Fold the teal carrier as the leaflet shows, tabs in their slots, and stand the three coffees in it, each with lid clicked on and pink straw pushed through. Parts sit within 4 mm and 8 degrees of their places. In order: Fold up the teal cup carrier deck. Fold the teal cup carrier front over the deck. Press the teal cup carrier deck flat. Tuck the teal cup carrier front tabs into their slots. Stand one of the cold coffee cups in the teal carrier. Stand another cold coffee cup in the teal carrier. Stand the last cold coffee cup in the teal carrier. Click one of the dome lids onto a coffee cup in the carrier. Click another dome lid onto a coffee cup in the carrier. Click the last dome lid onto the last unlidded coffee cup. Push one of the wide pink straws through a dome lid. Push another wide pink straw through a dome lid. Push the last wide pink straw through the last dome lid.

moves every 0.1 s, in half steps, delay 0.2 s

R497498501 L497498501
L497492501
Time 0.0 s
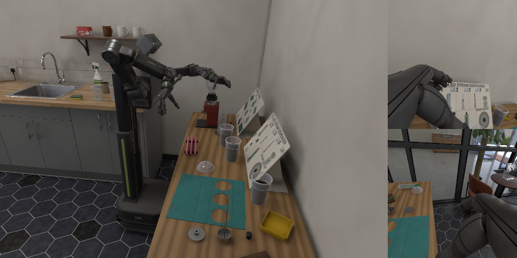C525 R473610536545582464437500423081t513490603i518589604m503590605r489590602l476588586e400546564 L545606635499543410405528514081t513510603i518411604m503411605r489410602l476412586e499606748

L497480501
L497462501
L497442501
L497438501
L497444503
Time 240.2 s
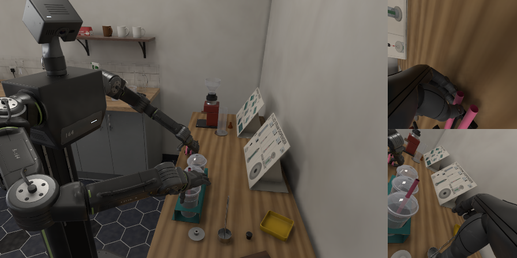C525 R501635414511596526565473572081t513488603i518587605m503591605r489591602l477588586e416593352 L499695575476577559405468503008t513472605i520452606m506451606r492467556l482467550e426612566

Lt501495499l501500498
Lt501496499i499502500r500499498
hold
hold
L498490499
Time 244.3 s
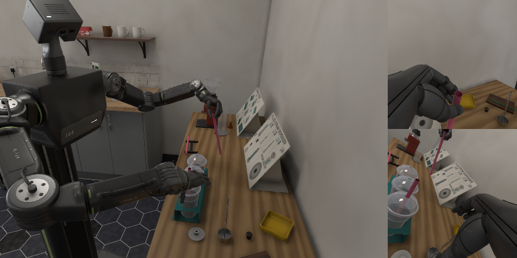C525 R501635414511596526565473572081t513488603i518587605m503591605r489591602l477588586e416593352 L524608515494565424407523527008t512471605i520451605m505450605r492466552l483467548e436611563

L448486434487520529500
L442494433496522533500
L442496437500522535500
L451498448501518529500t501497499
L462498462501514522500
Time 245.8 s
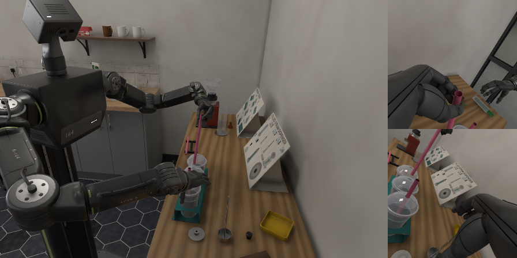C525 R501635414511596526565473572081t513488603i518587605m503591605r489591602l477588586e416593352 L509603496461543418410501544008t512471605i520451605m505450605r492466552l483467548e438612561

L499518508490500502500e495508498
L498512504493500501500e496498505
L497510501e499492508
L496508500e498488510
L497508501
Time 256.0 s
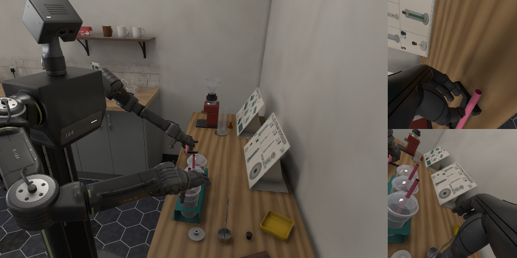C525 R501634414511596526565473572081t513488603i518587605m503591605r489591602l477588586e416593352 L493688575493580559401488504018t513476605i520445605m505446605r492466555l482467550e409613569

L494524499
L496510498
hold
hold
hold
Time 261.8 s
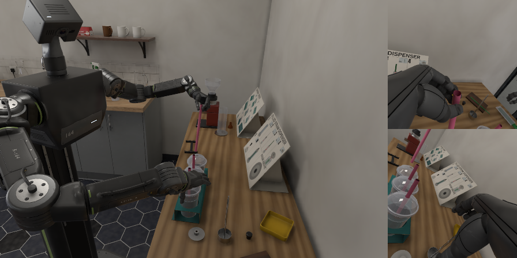C525 R501634414511596526565473572081t513488603i518587605m503591605r489591602l477588586e416593352 L509602522483546413402500520007t512471604i520452605m505450605r491466552l482467548e422602573

L496500498498500499500
L497504501496500498500
L497508503495498498500
L497514507493498497500
L498518510491498496500
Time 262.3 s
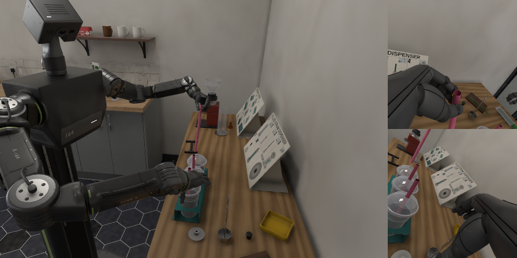C525 R501635414511596526565473572081t513488603i518587605m503591605r489591602l477588586e416593352 L509603522483545412402501520007t513471605i520452605m505450605r491466552l482467548e422603573

L498520510491498496500
L499518508493498497500
L498514504
L497508501
L496506500
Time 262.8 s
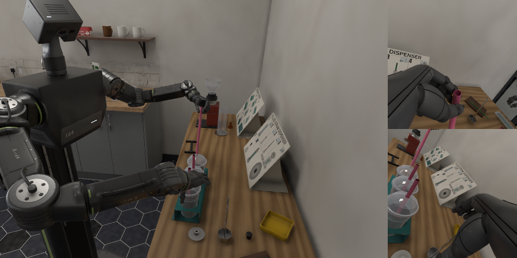C525 R501634414511596526565473572081t513488603i518587605m503591605r489591602l477588586e416593352 L510607524485540409402504518007t513471605i520452605m505450605r491466552l482467548e420607571

L496506500
L496508500
L497508501
L498508499
L497506497
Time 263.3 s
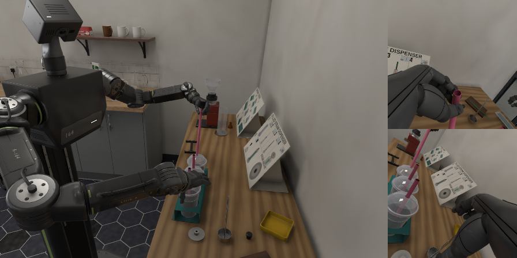C525 R501635414511596526565473572081t513488603i518587605m503591605r489591602l477588586e416593352 L510609525485540409402504518007t513471604i520452605m505450605r491466552l482467548e420608570

L496506494503500499500
L494504489505500498500
L492502483510500498500
L493500482510500498500
L494498484
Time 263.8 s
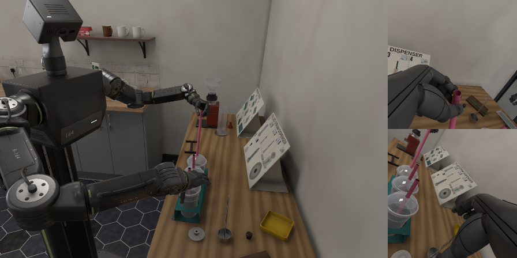C525 R501635414511596526565473572081t513488603i518587605m503591605r489591602l477588586e416593352 L510610524486541410402504518007t513471604i520452605m505450605r491466552l482467548e420609570

L494498489504500500500
hold
hold
hold
L496500494503500499500
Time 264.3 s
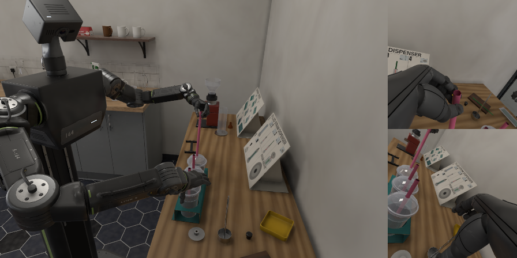C525 R501635414511596526565473572081t513488603i518587605m503591605r489591602l477588586e416593352 L509611521486545412402504518007t513471604i520452605m505450605r491466552l482467548e419608571

L496500489505500498500
L493500482510500498500
L492500474513500495500
L490504467518500495500
L490506463519500495500
L488510458522500494500e502472514
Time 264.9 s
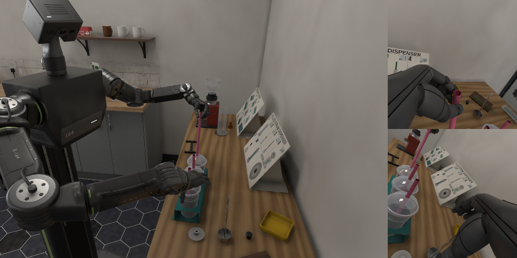C525 R501635414511596526565473572081t513488603i518587605m503591605r489591602l477588586e416593352 L509611519486549414402504518007t513471604i520452605m505450605r491466552l482467548e419607571

L489514456524500495500
L490524454524500495500
L490534458524500495500
L490546467519500495500
L493558477514500498500
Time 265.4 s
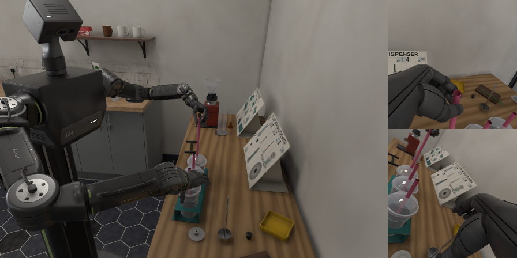C525 R501634414511596526565473572081t513488603i518587605m503591605r489591602l477588586e416593352 L507615511488563423402505519007t513471604i520452605m505450605r491466552l482467548e420602574

L495570487
L496578494
L496580498
L497580501501500498500e499524488
L497574501t499496499m500502500
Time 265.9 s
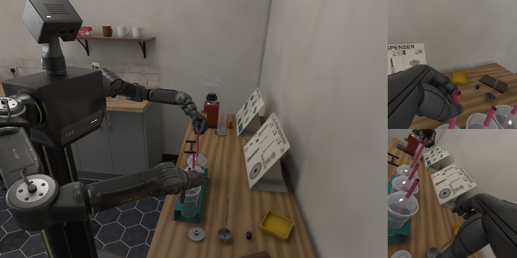C525 R501635414511596526565473572081t513488603i518587605m503591605r489591602l477588586e416593352 L507628507489570429402505519007t513471604i520452605m505450605r491466552l482467548e420602574

L497566501
L496554500
L496542498
L496528498
L498516499
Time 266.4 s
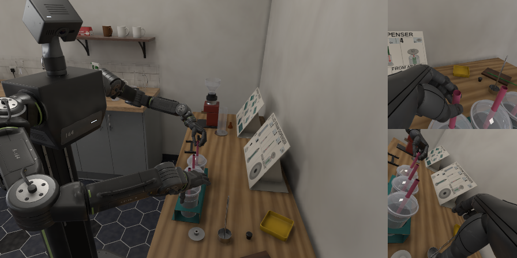C525 R501634414511596526565473572081t513488603i518587605m503591605r489591602l477588586e416593352 L507643507490570429402505520007t512471604i520452605m505450606r491466552l482467548e419608571

hold
hold
hold
Lt500498499m500502499
Lt500499500m500501500
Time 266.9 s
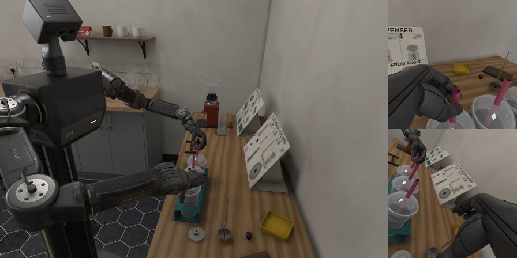C525 R501634414511596526565473572081t513488603i518587605m503591605r489591602l477588586e416593352 L507647507490570429402505520007t512470604i520452605m505450606r491466552l482467548e419610570

Lt500501500i500499500m500499500
Lt500501500i500498500m500498500
Lt500502500i500497500m500498500
Lt500503500i500497500m500497500
L496498500t500506500i500494500m500495500r500500501
Lt500509500i500490500m500491500r500500502l500500501
Lm500493500
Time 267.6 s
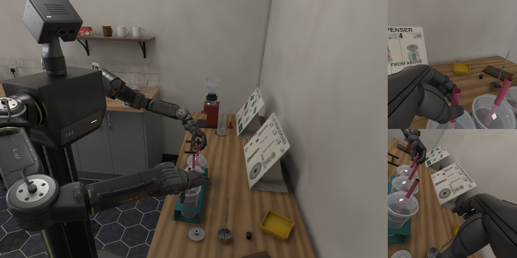C525 R501635414511596526565473572081t513488603i518587605m503591605r489591602l477588586e416593352 L507647507490570429402505520013t513473605i520449605m505447606r491466552l482467548e419610570

Lr500500502l500500501
Ll500500501
hold
hold
Ll501500501
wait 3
L497492501
L499484506
L499468517
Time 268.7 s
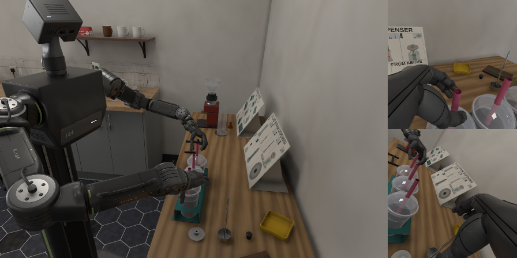C525 R501635414511596526565473572081t513488603i518587605m503591605r489591602l477588586e416593352 L506647507490570429402505520030t513482605i520439605m505439606r491466555l482467550e419610570

L499452526
L495438535
L489432541
L473434543
L461438540
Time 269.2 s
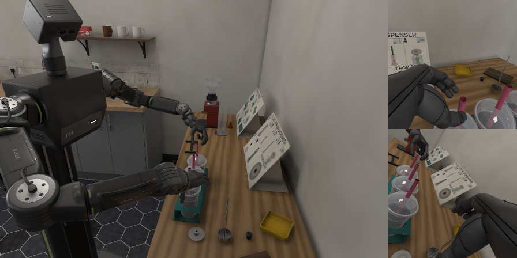C525 R501635414511596526565473572081t513488603i518587605m503591605r489591602l477588586e416593352 L507640511490570429402505519030t513482605i520439605m505439606r491466555l482467550e418607572

L460450532
L466464522
L479480513
hold
hold
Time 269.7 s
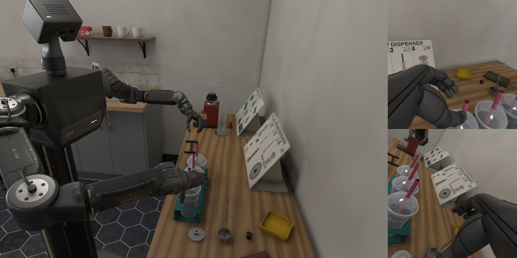C525 R501634414511596526565473572081t513488603i518587605m503591605r489591602l477588586e416593352 L501629519490570430402505519030t513482605i520439605m505439606r491466555l482467550e410605574

hold
hold
hold
hold
hold
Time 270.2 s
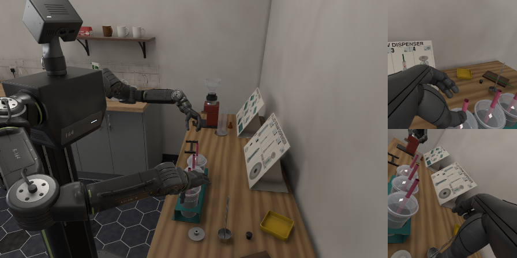C525 R501635414511596526565473572081t513488603i518587605m503591605r489591602l477588586e416593352 L500628520490570429402505519030t513482605i520439605m505439606r491466555l482467550e409605574

hold
hold
hold
hold
hold
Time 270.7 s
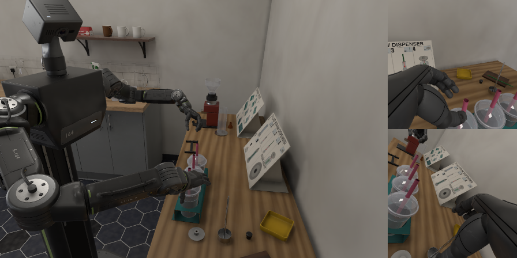C525 R501635414511596526565473572081t513488603i518587605m503591605r489591602l477588586e416593352 L500628520490570429402505519030t513482605i520439605m505439606r491466555l482467550e409605574

done
